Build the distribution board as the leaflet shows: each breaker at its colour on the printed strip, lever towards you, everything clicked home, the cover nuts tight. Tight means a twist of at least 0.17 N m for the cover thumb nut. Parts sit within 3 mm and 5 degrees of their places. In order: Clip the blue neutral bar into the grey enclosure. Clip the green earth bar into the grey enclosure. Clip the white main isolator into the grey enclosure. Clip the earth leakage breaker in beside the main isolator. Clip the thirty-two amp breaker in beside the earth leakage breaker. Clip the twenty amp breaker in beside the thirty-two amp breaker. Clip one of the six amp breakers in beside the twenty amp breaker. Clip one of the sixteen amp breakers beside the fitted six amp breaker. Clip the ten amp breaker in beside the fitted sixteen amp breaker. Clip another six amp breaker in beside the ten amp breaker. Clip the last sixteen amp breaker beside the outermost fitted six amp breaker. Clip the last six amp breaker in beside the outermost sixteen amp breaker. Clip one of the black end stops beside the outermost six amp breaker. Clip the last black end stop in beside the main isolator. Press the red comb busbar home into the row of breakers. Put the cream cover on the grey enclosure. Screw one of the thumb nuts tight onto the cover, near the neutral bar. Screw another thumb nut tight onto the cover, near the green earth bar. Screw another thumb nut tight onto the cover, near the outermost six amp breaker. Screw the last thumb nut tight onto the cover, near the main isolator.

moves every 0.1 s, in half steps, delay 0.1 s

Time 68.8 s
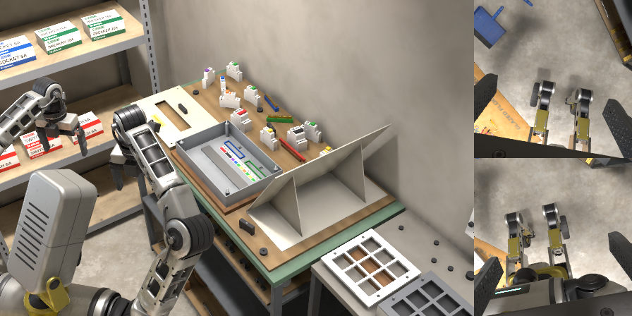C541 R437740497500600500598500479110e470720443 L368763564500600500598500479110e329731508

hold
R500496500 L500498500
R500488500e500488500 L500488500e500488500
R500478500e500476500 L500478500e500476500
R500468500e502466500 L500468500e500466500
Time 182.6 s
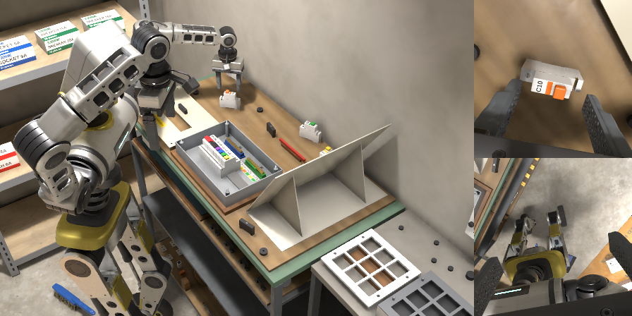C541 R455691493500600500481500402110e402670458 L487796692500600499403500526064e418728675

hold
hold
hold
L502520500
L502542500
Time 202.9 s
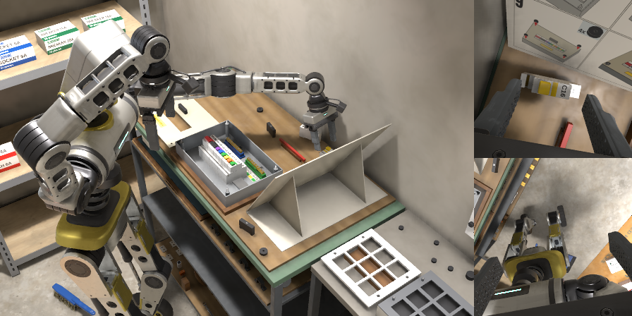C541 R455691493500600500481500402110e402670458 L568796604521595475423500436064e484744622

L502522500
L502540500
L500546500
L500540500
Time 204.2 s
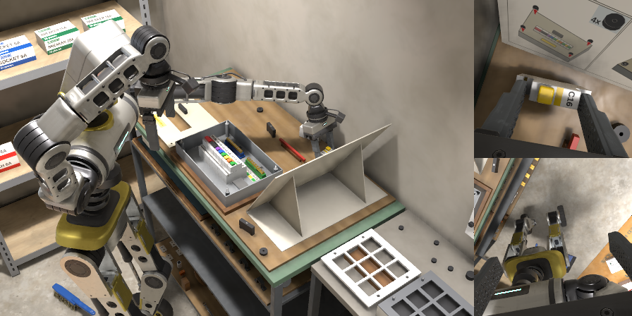C541 R455691493500600500481500402110e402670458 L568806604521595475424500435054e484748620

L500500500500500500490
L500500500500500500490
L500500500500500500490
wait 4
L496472500500504500500
L490446496502510498500
L470444488510528496500e483480558
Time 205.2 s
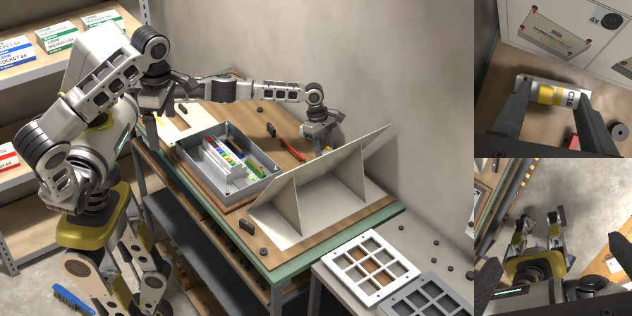C541 R455691493500600500481500402110e402670458 L568804604521595475423500436044e484747621

L448460480518546496500e477484564
L434470479520554496500
L420464473522568496500
L406460467526582498500
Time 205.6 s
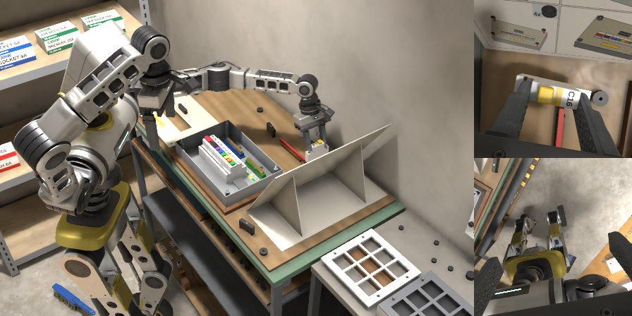C541 R455691493500600500481500402110e402670458 L558794601518596481408509462044e480744634

L406462467526588500500
L414468471524590500500
L426474475520592502500e492482514
L436482481518592504500e496480508
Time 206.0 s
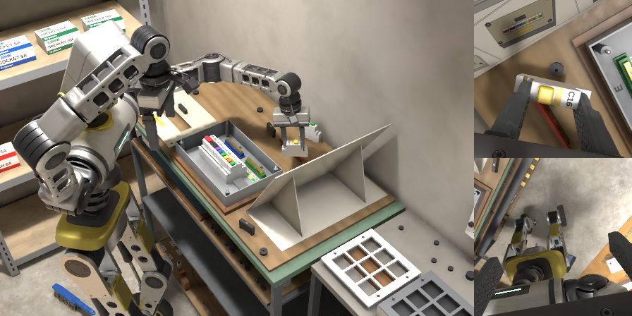C541 R455691493500600500481500402110e402670458 L538786594510599491404512526044e475741642

L444488485516592506500
L450494486516592508500
L456496488514592508500
L458498490510592510500
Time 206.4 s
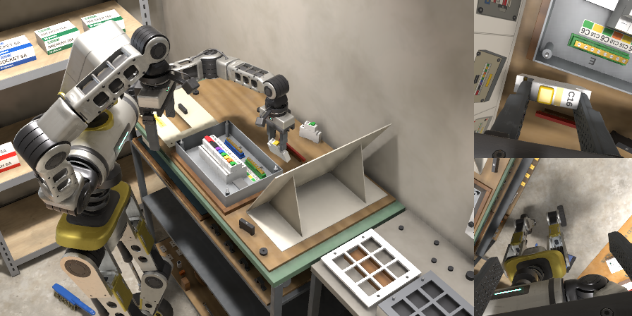C541 R455691493500600500481500402110e402670458 L525783590503600499444502583044e475739643

L458502492508592512500
L458506490510592514500
L456514486510590518500e508500488
L452524484510590522500e512498482
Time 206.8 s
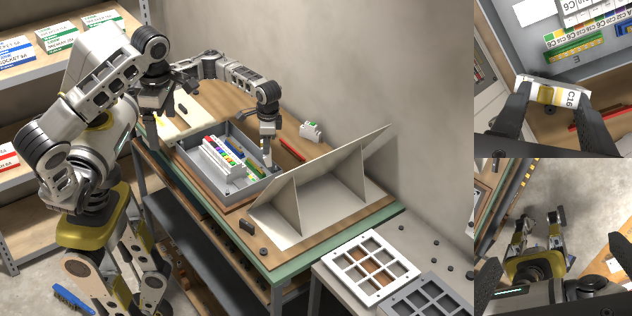C541 R455691494500600500481500402110e402670458 L516784588497600507511493599044e475739642

L442544479512584528500e518494472
L434562475514576532500e522500462
L438558481510562528500e516500472
L446546488502546520500e506506488
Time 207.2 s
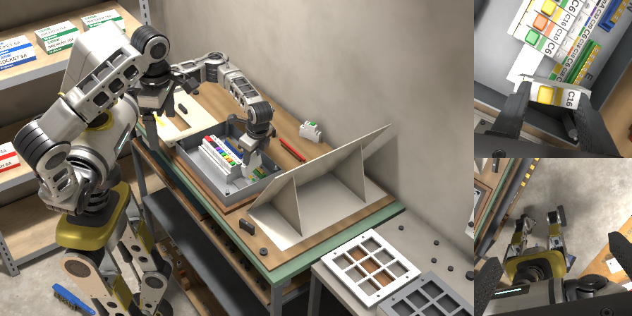C541 R455691494500600500481500402110e402670458 L503793584486596523569493572044e479738636

L466526496498526510500e500504500
Le500500500
hold
hold
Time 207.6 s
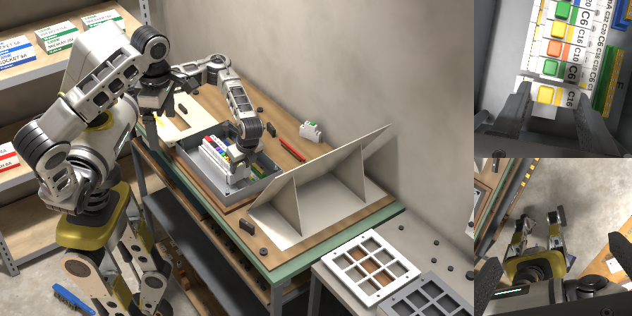C541 R455691494500600500481500402110e402670458 L495800583482595527584500555044e480739635

L498506504502500500500
L494514508502500502500
L496520506
L500522504
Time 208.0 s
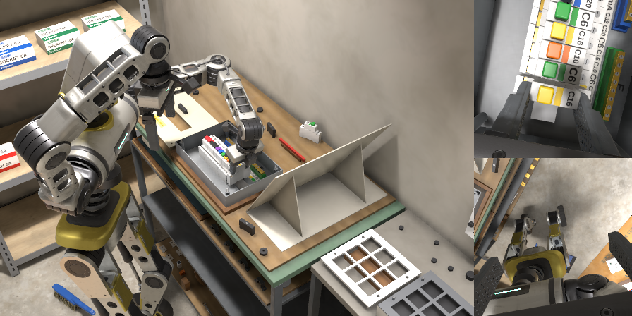C541 R455691493500600500481500402110e402670458 L495801583482594528584500555044e479740635

L500524502
L498522502
L498524504
L498524504
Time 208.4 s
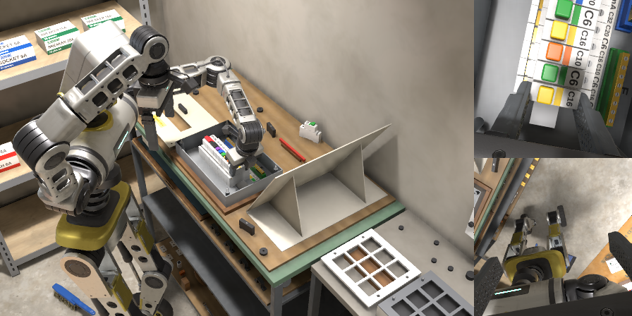C541 R455691493500600500481500402110e402670458 L495804584481594528584500555044e479741635

hold
hold
L500510502
L500498500
L502496500
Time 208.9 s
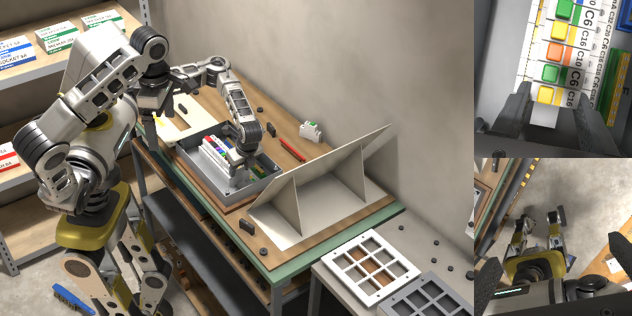C541 R455691493500600500481500402110e402670458 L495804584482594528584500555044e479741635

hold
hold
hold
L502496500500500500511
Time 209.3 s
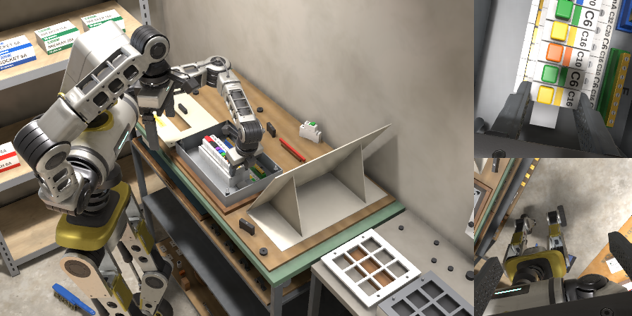C541 R455691494500600500481500402110e402670458 L495804584482594527584500555044e479741635

hold
hold
hold
L500496500
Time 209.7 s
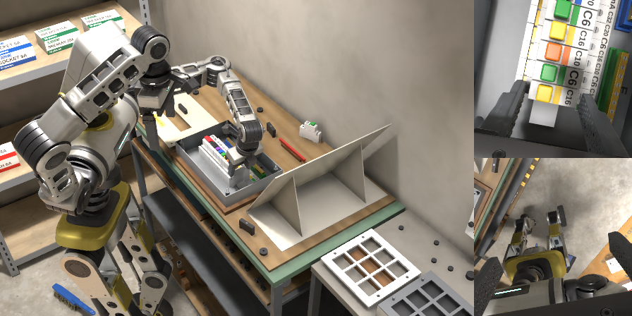C541 R455691493500600500481500402110e402670458 L495803584482594527584500555055e479741635

L500472500502496498500
L504446504502488496500
L518438516506462486500
L532444528512436476509e490462518
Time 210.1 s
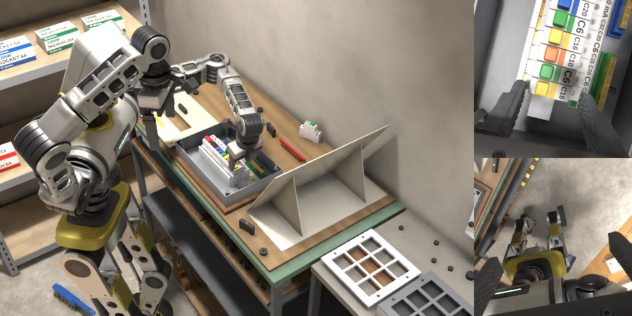C541 R455691493500600500481500402110e402670458 L496795584482595527579497561055e479738636

L538462536514420472500e490466516
L540482538514414470500e488478518
L542494538512414468500
L542498538512414468500
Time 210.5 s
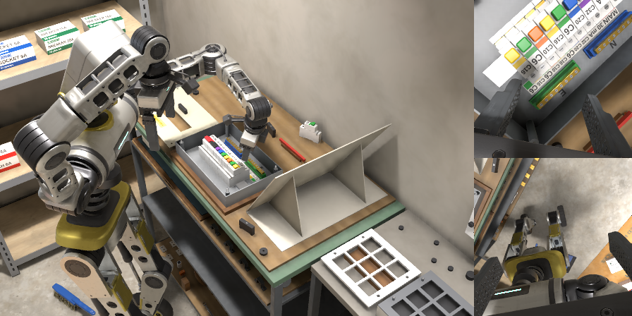C541 R455691493500600500481500402110e402670458 L504789592487595527528477593064e477732640

L542500538510414468500
L540502538508412468500
L540500536508412468500
L542500536508412468500e494496508
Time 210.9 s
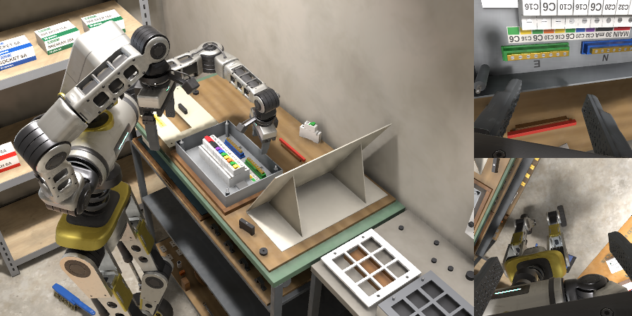C541 R455691493500600500481500402110e402670458 L514788600492596527459473587064e475732643

L542500538506414468500e494492508
L540500538504414468500
L540502538502412468500
L540502538502412468500
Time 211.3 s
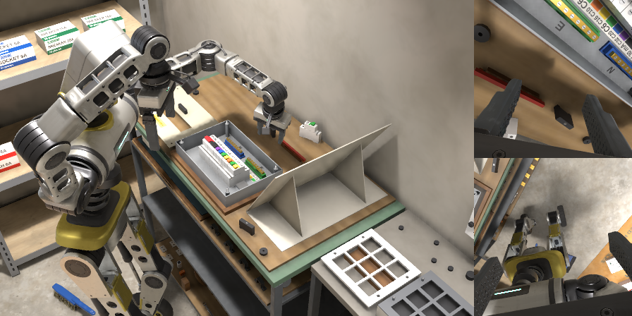C541 R455691493500600500481500402110e402670458 L523788608497596527410486540064e473732645

L542500538500412468500
L542500536500412468500
L540500536498412468500
L542498536498414468500e498496500
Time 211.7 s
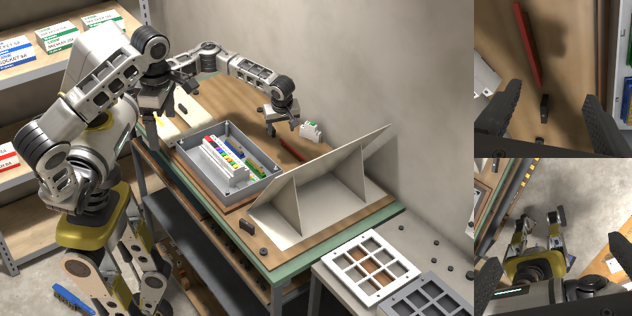C541 R455691493500600500481500402110e402670458 L532789617503596527404510475064e473733646

L542500538496414468500
L542498536494412468500
L540500538492412468500
L540500538492412468500
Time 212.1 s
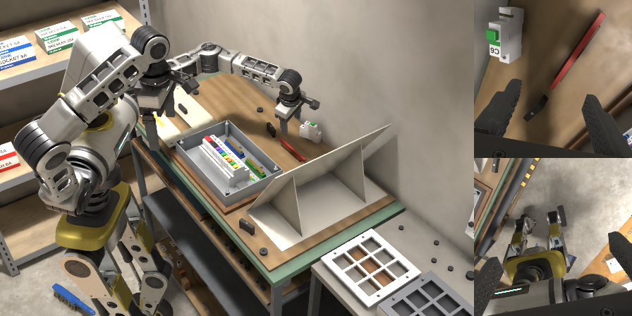C541 R455691493500600500481500402110e402670458 L541788625508596526444526421064e473734645

L540502538492412468500
L542502536490414468500e506502490
L542502536488414468500e512500486
L540504538488414468500
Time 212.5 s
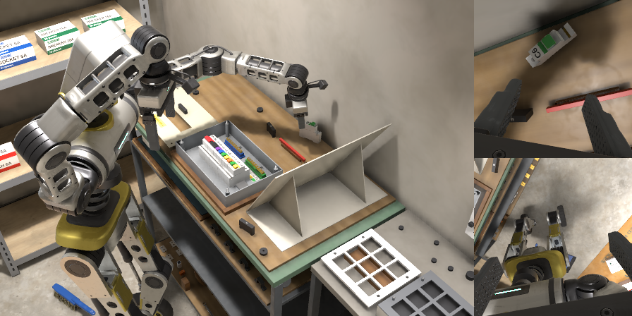C541 R455691493500600500481500402110e402670458 L550789633514596526511525404064e475735643

L540512538486414470500
L540518536486418470500
L532528528488434476500
L520532518492454482500
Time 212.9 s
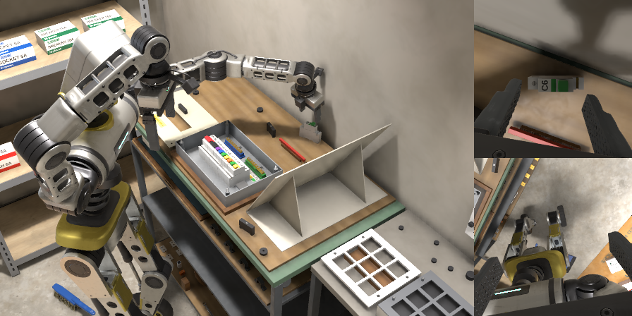C541 R455691493500600500481500402110e402670458 L559792641518595526570507429064e477738639

L510522510496476490500
hold
hold
hold
L500520498
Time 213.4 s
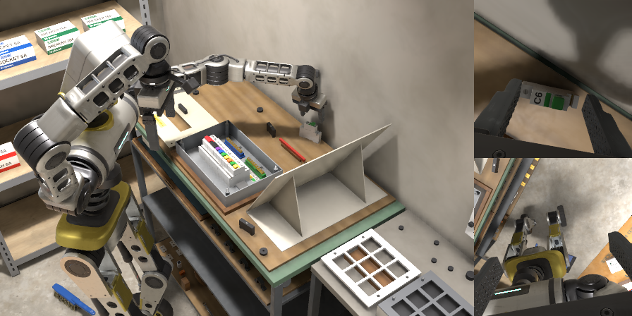C541 R455691493500600500481500402110e402670458 L561796643519594526580500441064e479740637

L500542498500502500500
L500548498
L500540500
L500522500
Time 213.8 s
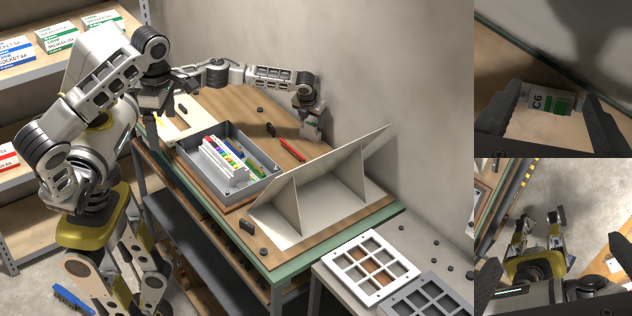C541 R455691493500600500481500402110e402670458 L561803643520594526580500440064e479743636

L500508500
hold
L500500500500500500490
hold
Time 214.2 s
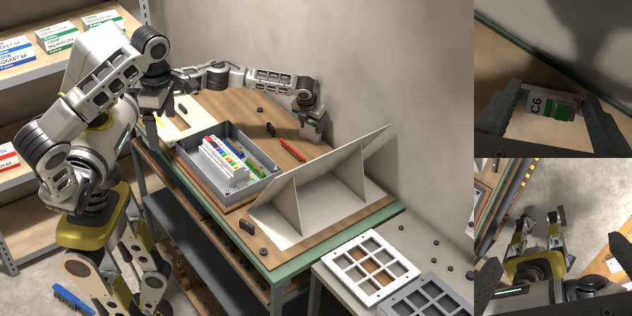C541 R455691493500600500481500402110e402670458 L561806642520594526580500440064e479745635

hold
hold
L500500500500500500460
L500500500500500500460
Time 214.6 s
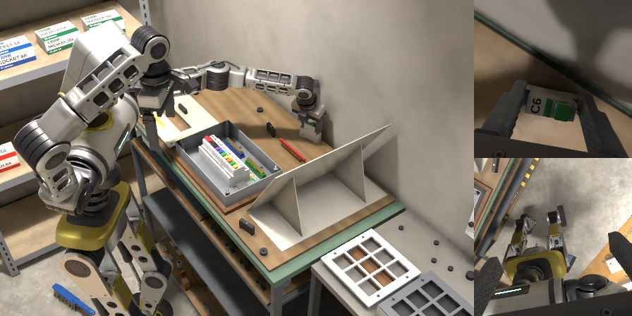C541 R455691493500600500481500402110e402670458 L561806642520594526580500440054e479745635

L500500500500500500490
L500500500500500500490
L500500500500500500490
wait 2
L500472500
L498442500e498464512
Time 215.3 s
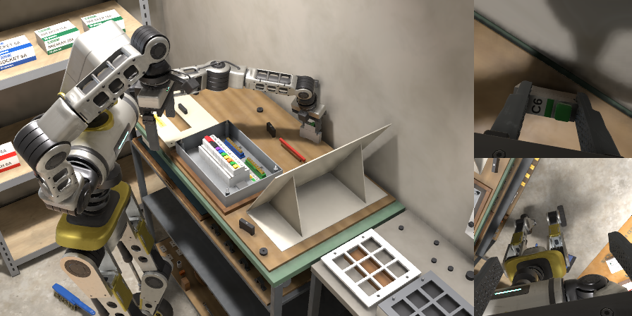C541 R455691493500600500481500402110e402670458 L561805642519594526580500440044e479745635

L494416496500504500500e496456518
L488404488498510502500e492458522
L472408470496524506500
L454422448496542510500
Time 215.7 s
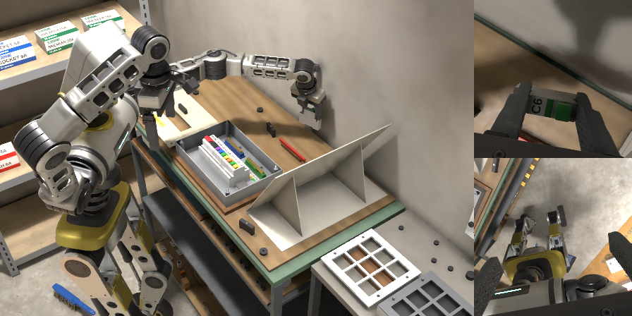C541 R455691493500600500481500402110e402670458 L559787640520595524576500435044e477737639

L433448429496560514500
L419474415494572514500
L413492409494576512500
L411500407492578510500e466500536
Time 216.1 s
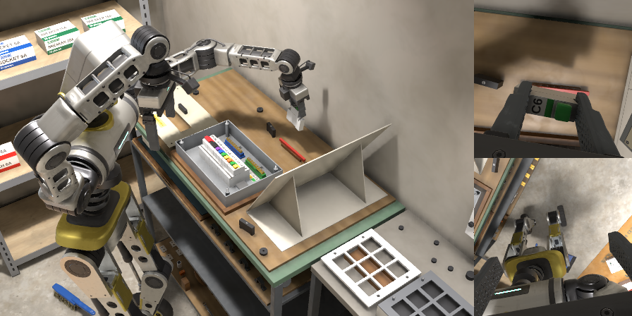C541 R455691493500600500481500402110e402670458 L544777624520597512539503408044e470733649

L411502407492580506500e470500530
L411502405492580502500e472504526
L411502405492580498500e478508520
L411502405492580496500e484506514
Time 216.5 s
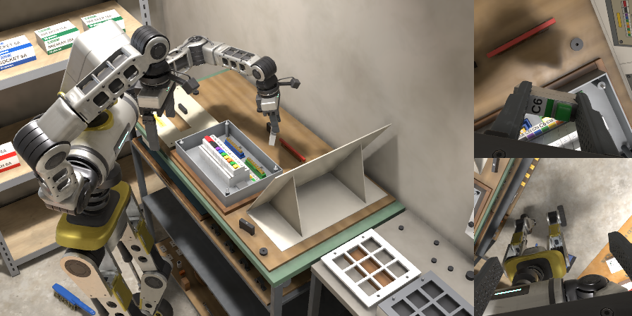C541 R455691493500600500481500402110e402670458 L525777604520598495480499402044e463733656

L411502405492580494500e488504510
L413506407492578490500e494506506
L425524419494568488500e498512504
L441546437494554490500e498516502
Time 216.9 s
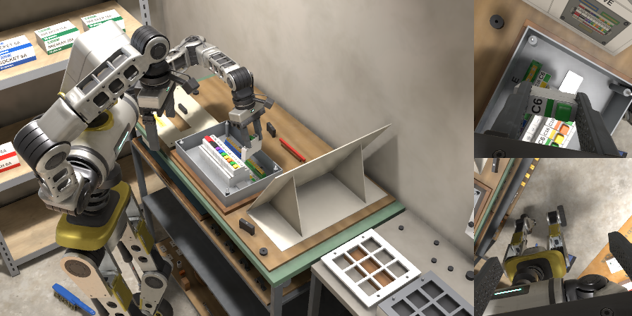C541 R455691493500600500481500402110e402670458 L506778585519596479429498429044e460735659

L464570460496532494500
L484580482498514498500
L494576494
L498564498
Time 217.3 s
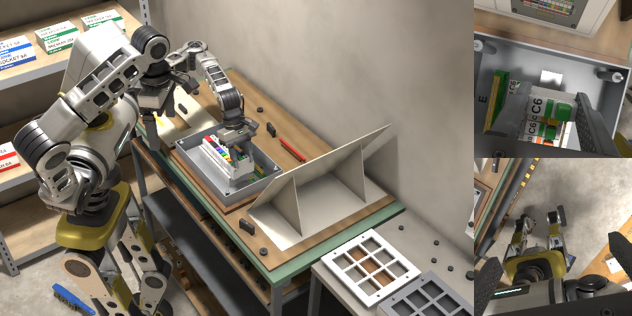C541 R455691493500600500481500402110e402670458 L499793578517595473416500445044e460739658

L500536500
L500510500
hold
hold
L496508506498502498500
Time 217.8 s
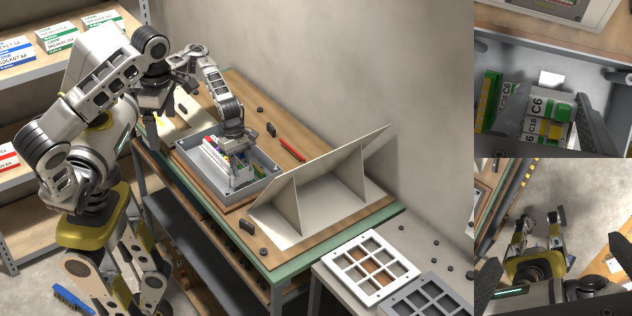C541 R455691493500600500481500402110e402670458 L499800577518595473416500445044e460742658

L494516510
L494522508
L498522502
L500524498
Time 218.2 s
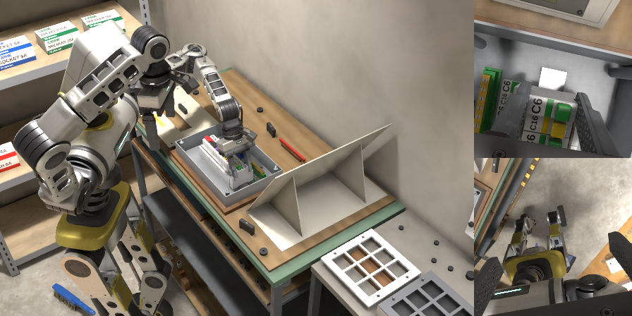C541 R455691494500600500481500402110e402670458 L498803579518594472416500446044e458743660

L502526498
L502528498
hold
hold
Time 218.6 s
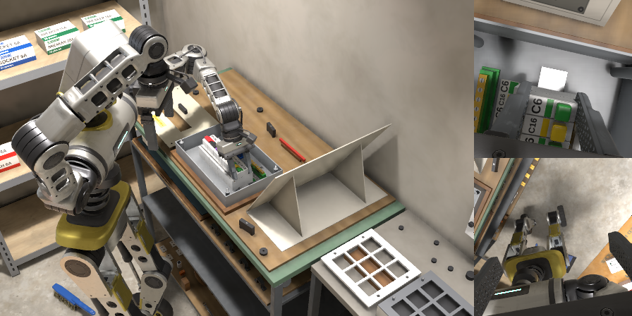C541 R454691493500600500481500402110e402670458 L498804579519594472416501446044e459744659

hold
L500512500
L500500500
L500496500
hold
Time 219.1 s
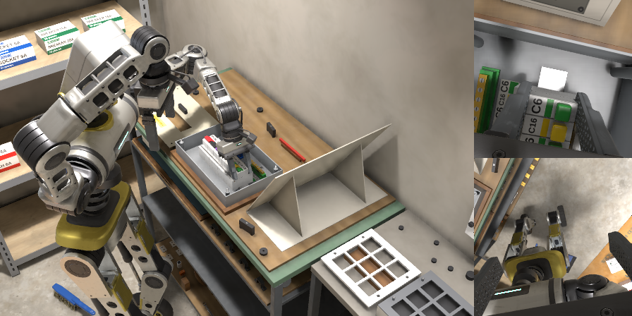C541 R455691493500600500481500402110e402670458 L498804579518594472416501446044e459744660

hold
hold
L500496500500500500511
hold
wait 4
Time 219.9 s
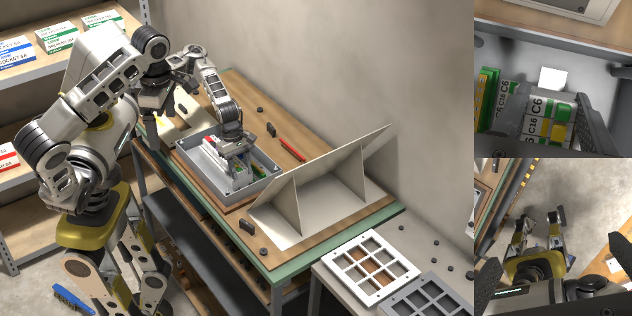C541 R455691493500600500481500402110e402670458 L498804579518594472416501446044e459744659

hold
hold
L498498500
L498474500
L494446494504504500500
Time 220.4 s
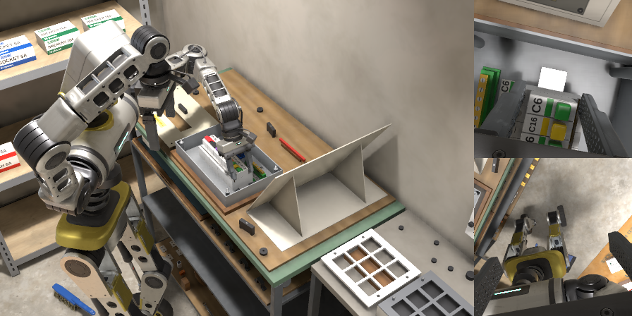C541 R455691493500600500481500402110e402670458 L498803579519594472416501446055e459744660

L476434474512522496500e526470484
L454438452522542492500e552468456
L439462431532560490500
L437488413540574490500
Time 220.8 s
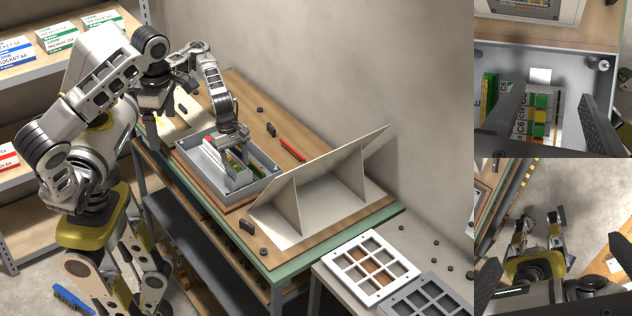C541 R455691494500600500481500402110e402670458 L493790573518596478408508461055e464738655

L463500400542580494500
L499500394540580498515
L535500394536574502500
L559504399532566504500
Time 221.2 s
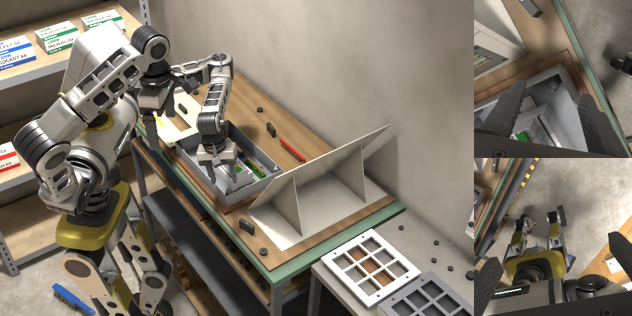C541 R455691493500600500481500402110e402670458 L485789553515599498404516522067e484735626

L563524411528558506500
L555544425522548506500
L536558454512530504500
L516560480504514502500e498526470
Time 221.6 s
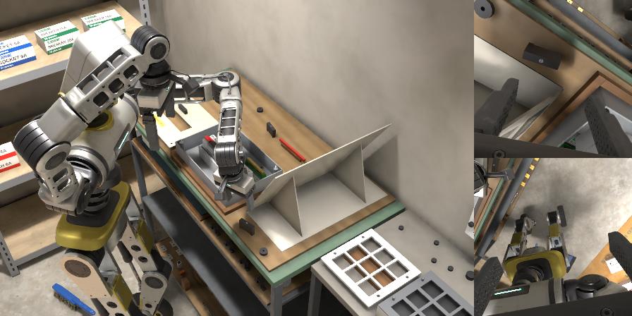C541 R455691493500600500481500402110e402670458 L497793533514598514422502563070e488735598

L506540494500504500500e500512490
Re500502500 L502514498e500504498
L500502500
hold
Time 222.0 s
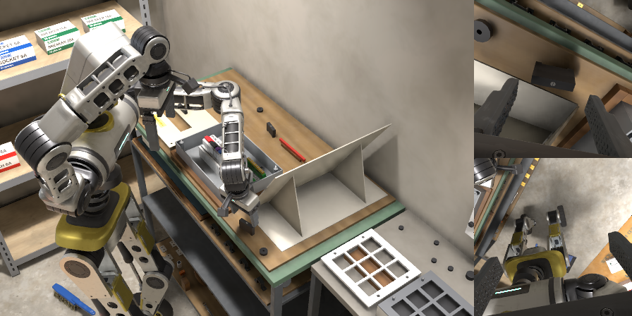C541 R455691493500600500481500402110e402671459 L499802530514598515426500568070e487738593

L500508502
L500524500
L500544500
L502550500
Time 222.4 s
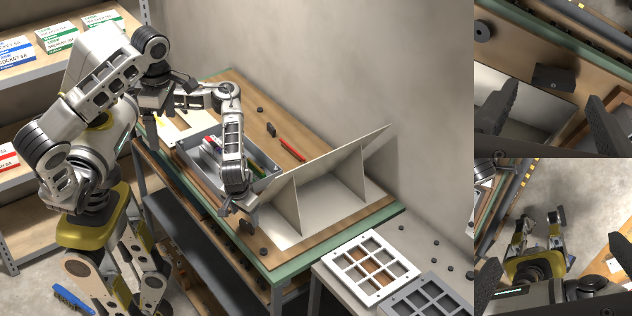C541 R455691493500600500481500402110e402670458 L500804530514598515426500568070e487739593

L502544500
L500526500
hold
hold
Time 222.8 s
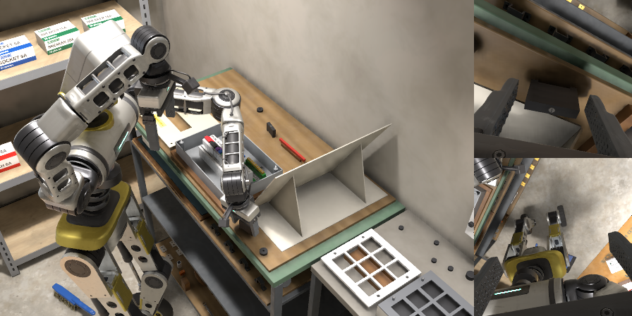C541 R455691493500600500481500402110e402670458 L500813530514598515426500568070e487744593

L500498500500500500491
hold
hold
hold
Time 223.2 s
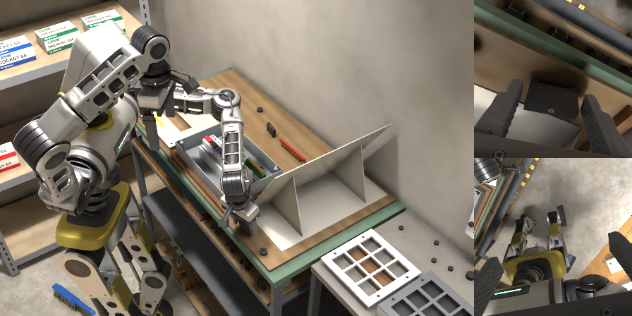C541 R455691493500600500481500402110e402670458 L500813530514598515426500568061e487744593

L500500500500500500460
L500500500500500500460
L500500500500500500490
L500500500500500500490
L500500500500500500490
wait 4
L502472500
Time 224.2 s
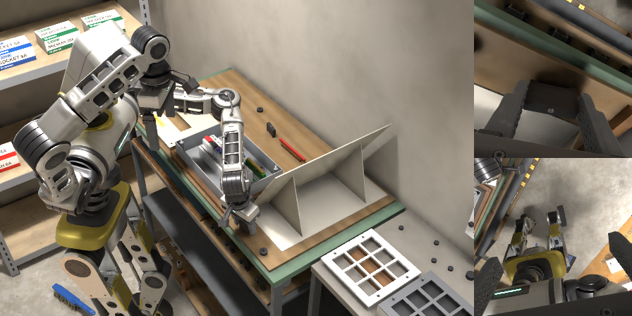C541 R455691493500600500481500402110e402670458 L500813530514598515426500568051e487744593

L502440500
L500412500e504448504
L498398502
L498392502500498500500
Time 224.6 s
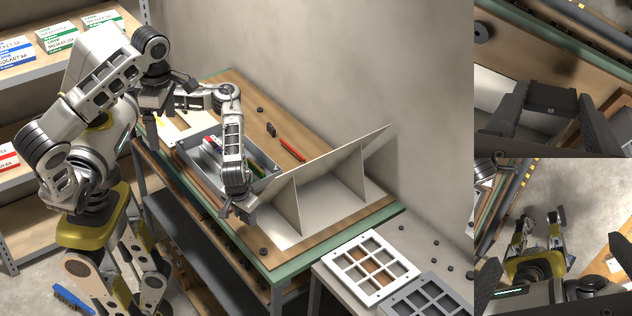C541 R455691493500600500481500402110e402670458 L500801530514598515426500568051e487738594

L500394508500492500500
L502408536498468502500
L503428566496444502500e497460558
L503460590496426502500e491456580
